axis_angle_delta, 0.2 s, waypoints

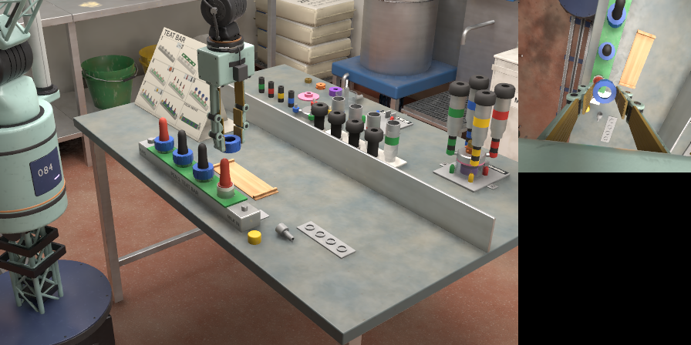R 758 9 212, 1 1 -100, 38 93 1, 54. Base. Camera 1461 -1376 939, -36 80 -47, 91 41 0

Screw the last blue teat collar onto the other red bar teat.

position: -0.5 -1.8 -0.8; rotation: -0.07 0.06 1.00 6.3; gripper: 5.2
base: 0.0 0.0 0.0
